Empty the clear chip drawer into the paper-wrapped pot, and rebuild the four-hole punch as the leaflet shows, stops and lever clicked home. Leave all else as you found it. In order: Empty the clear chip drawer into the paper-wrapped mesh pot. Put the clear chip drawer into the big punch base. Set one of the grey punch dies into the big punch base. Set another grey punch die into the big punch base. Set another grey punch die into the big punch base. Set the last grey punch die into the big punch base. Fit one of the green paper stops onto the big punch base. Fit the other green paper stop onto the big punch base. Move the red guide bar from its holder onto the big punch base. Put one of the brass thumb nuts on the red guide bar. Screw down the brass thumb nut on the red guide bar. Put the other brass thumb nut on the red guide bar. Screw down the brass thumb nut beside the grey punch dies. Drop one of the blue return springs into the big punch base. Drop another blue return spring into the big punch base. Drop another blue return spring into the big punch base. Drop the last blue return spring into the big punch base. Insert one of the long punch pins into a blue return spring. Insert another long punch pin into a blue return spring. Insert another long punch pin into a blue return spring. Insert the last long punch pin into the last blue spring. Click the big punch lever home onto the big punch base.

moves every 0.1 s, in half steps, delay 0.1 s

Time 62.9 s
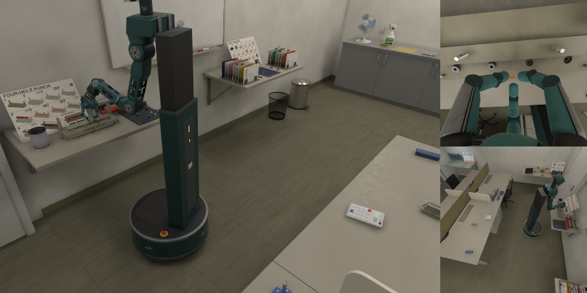C531 R311716688499600500599501517019t500481651i516509651m486508651e385681661

R592504558501522497500t500499501
R593504560501522497500
R593504560500522500500
R593502560502522499500
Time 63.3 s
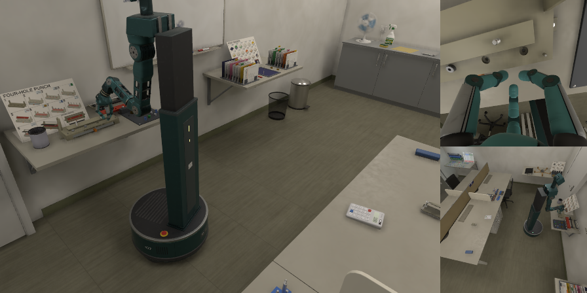C531 R332717701499600500600501500023t500480653i517510652m483510653e394683659

R593502560501520497500
R593502560501520497500
R593502560500522500500
R592502558502522499500
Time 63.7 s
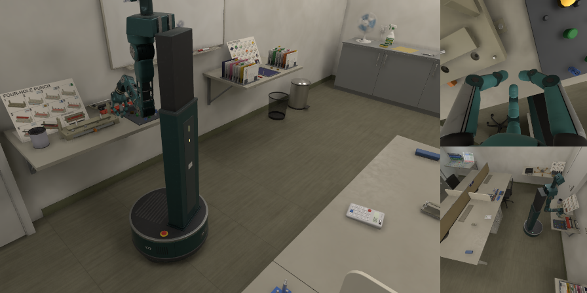C531 R351717714499600500599501485023t500480653i517510652m483510653e399684658

R593502560501522497500
R593504560501520497500
R593504560500522500500
R593502560502522499500
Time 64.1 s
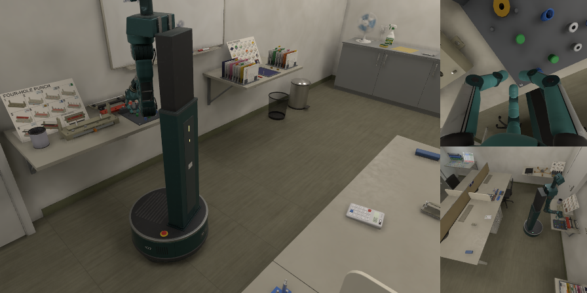C531 R368718724499600500596501472023t500480653i517510652m483510653e401683660

R591502561501522497500
R588504556501520497500
R581506553501518497500
R556516535500512500500
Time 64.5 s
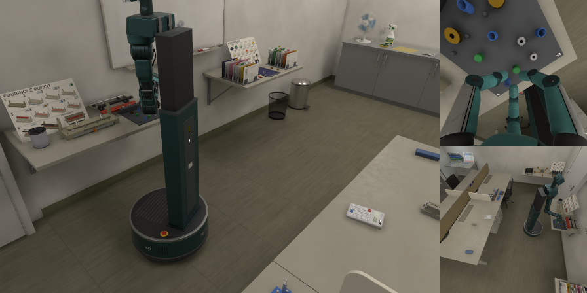C531 R386719736499600500591500458023t500480653i517510652m483510653e404682667

R528524518500506500500
R508520505
hold
R500502500
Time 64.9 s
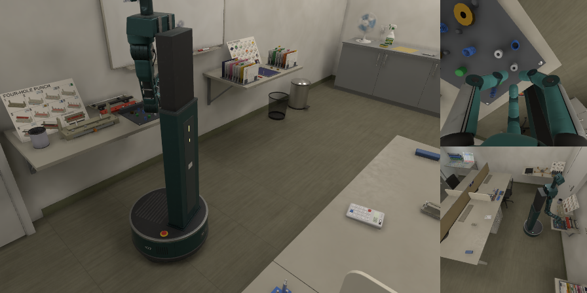C531 R392722740499600500589500454023t500480653i517510652m483510653e404682668

hold
hold
hold
hold
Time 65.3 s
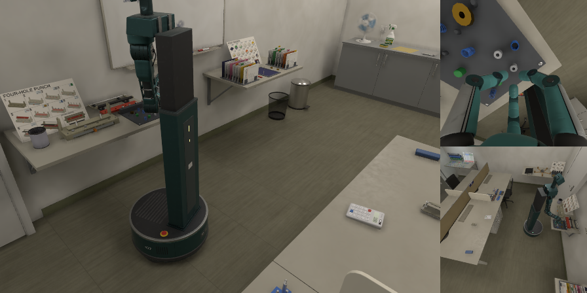C531 R392722740500600500589500454023t500480653i517510652m483510653e404682668

R500514500
R500528500
R500536500
R500532500
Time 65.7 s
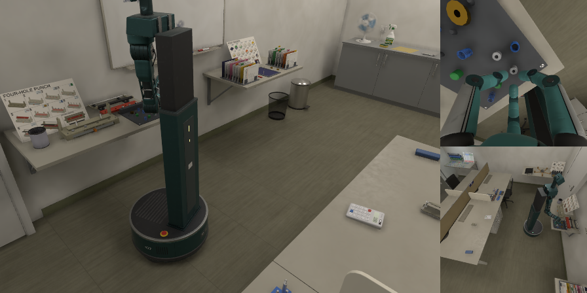C531 R392727740500600500589500454023t500480653i517510652m483510653e404682667

R500520500
R500508500
hold
Rt500503500i499499501m503498500
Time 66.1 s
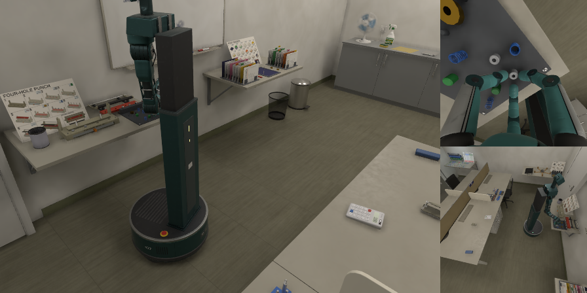C531 R392730740500600500589500454023t500480653i517510652m483510653e404682667

Rt500505500i497498501m505497500
Rt500505500i496498500
Rt500505500i495497500
Rt500503498i496497497m503498498
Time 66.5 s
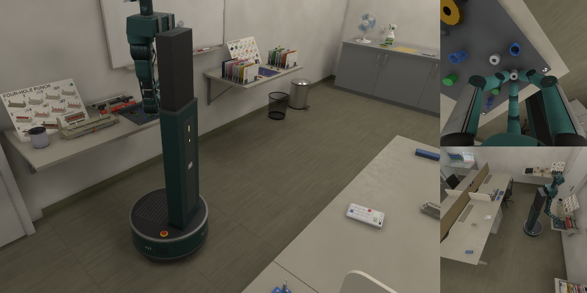C531 R392729740500600500589500454016t500484653i515509653m488507653e404682667

Rt500504497i494497496m504498497
Rt500506497i492495496m506497497
Ri493496497
R498496501
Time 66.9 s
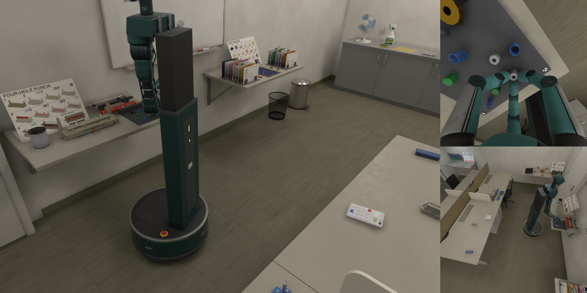C531 R392730740500600500589500454010t500484652i514508652m493504650e404682667

R496480498
R487462494
R462454477500490500500
R433456462500480500500
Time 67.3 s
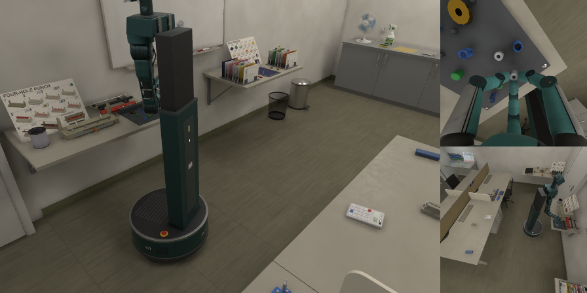C531 R389723738500600500590500456010t500484653i514508652m494504649e404682666

R414470451500474500500
R406484446500476500500
R402494444500476500500
R402496444500474500500
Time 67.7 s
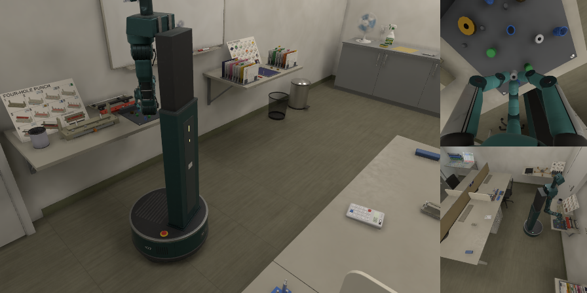C531 R370719727500600501596500472010t500484653i514508652m494504649e401683662

R400496443498472501500
R400496443498472501500
R400494443499472503500
R400494443499474503500
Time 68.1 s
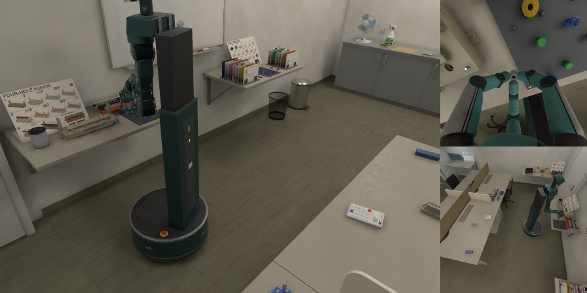C531 R350718716501600500600499492010t500484653i514508652m494504649e398683660

R400496443498474501500
R400496443498474501500
R400496443499472503500
R398494444499472503500
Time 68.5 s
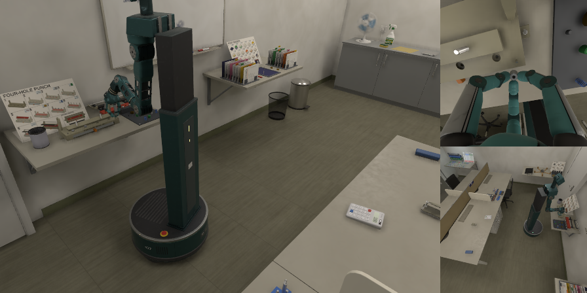C531 R327717702500600500599500513010t500484653i514508652m494504649e391682662

R403496445500474500500
R411500450500478500500
R438512466499484503500
R468522483499490503500
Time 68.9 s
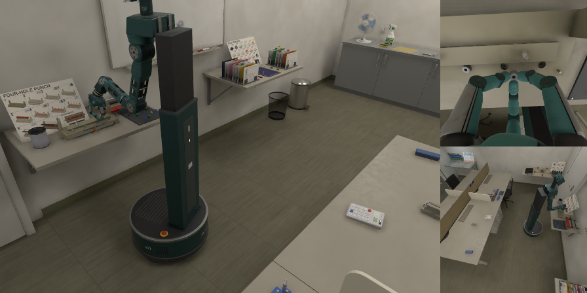C531 R312718694501600501596499527010t500484653i514508652m494504649e381680664

R490518495
R499508498
R500502500
hold
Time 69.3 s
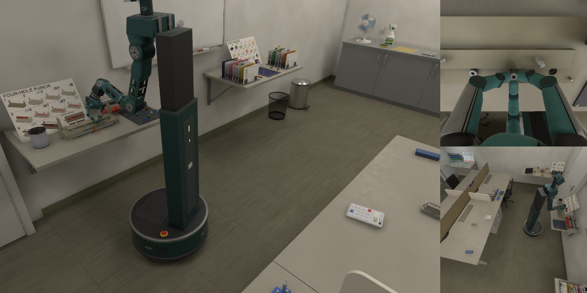C531 R310720693500600500596500528010t500484653i514508652m494504649e381680664

hold
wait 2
R500504500
R498506501
R498508501
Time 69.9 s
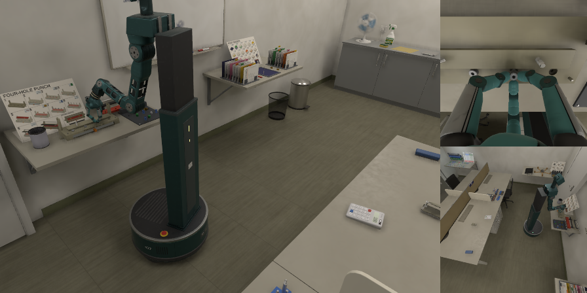C531 R310721693500600500596500528010t500484653i514508652m494504649e381680664

R500506500
R500506500
R500506500
R500504500
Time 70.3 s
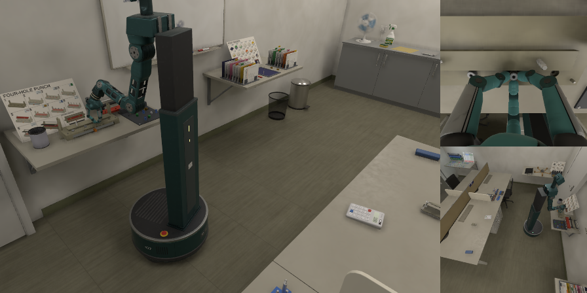C531 R310722693500600500596500528010t500484653i514508652m494504649e381680664

hold
hold
Rt500503499i497498499
Rt500499500i499500500
Ri501500500m499501500
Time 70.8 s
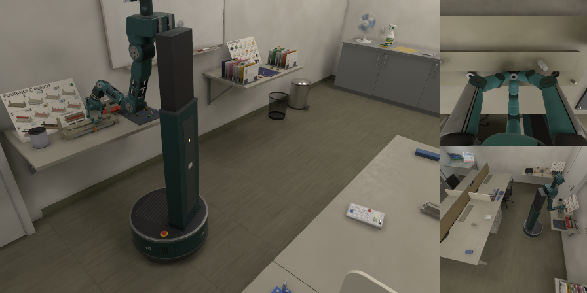C531 R310722693500600500596500528011t500483653i515508653m494504649e382680664

Rt500498500i502501500m498501500
Rt500498500i502501500m497502500
Rt500497500i503502500m497502500
Rt500496500i503502500m497502500
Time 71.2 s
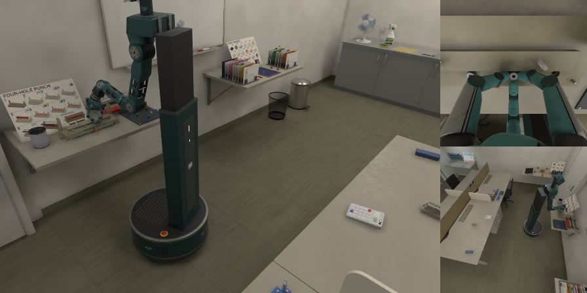C531 R310722693500600500596500528016t500481653i517510652m491505649e382680664

Ri504502500
Rt500497500
hold
R502492503
R506474506500502500500i503502501
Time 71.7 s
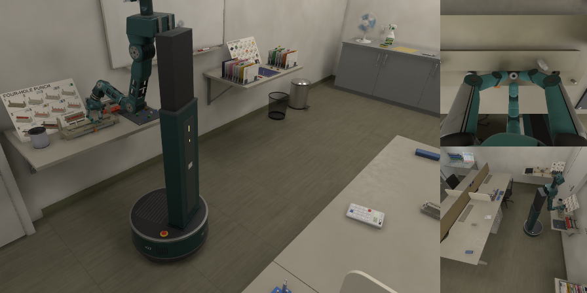C531 R310722693500600500596500528020t500478652i518510652m489506649e382680664

R521464518500510500500t500501500i501500501m498501501
R546468535500522500500t500502500i498499500m496503502
R567480550499532498500m495503503
R579492556499536498500m495503502
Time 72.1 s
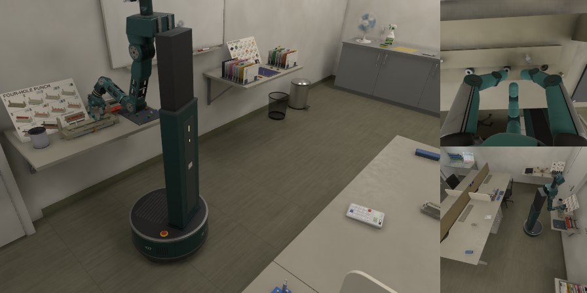C531 R316716698499600500598500518022t500479652i519511653m487508650e385681664

R580498558500538500500
R580500558500538500500
R580500558500538500500
R581500560501538497500
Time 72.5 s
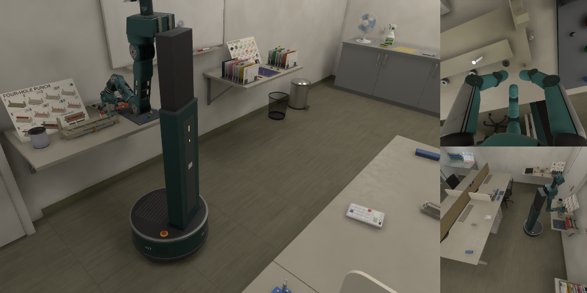C531 R335716712499600500599501488024t500480652i518510653m483510652e393682663

R581500560501538497500
R580500558502536499500
R580500558500536500500
R578498559502538499500
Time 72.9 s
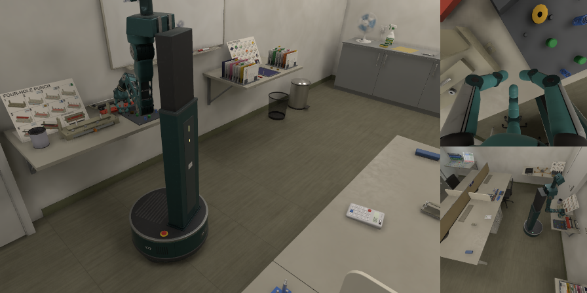C531 R351716724499600500593501463024t500480652i518510652m483510652e397683663

R578498559502538499500
R579500561502538499500
R581500560499536498500
R580500558499536498500
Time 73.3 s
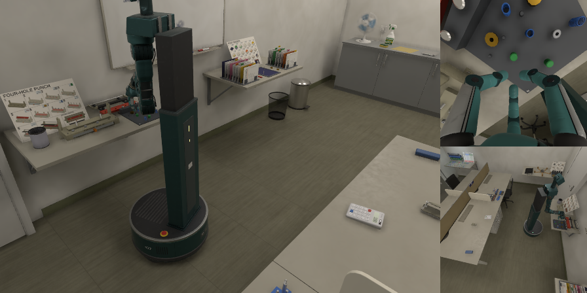C531 R368715736499600500579500439024t500480652i518510652m483510652e399682667

R576504556502534499500
R568514551502534499500
R553524538502526499500
R527534521502514499500
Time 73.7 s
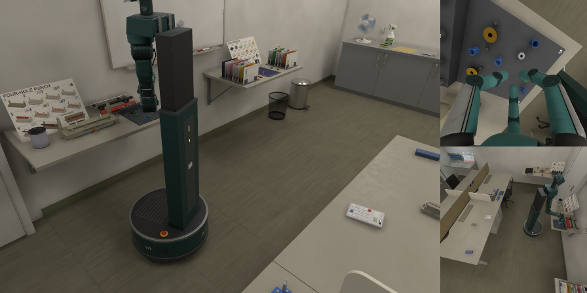C531 R381717746499600500565500424024t500480652i518510652m483510652e401681671

R509530506
R500518500
R500506500
hold
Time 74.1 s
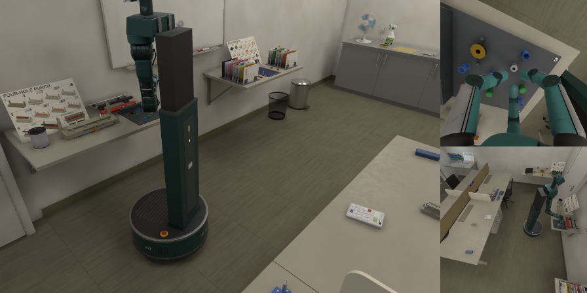C531 R383722747500600500562501422024t500480652i518510652m483510652e401682670

hold
hold
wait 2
R499514498
R500528500
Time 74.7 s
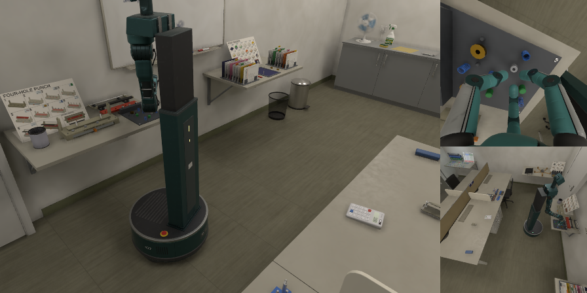C531 R383722747500600501562501422024t500480652i518510652m483510652e401682669

R499536498
R500532500
R500520500
hold
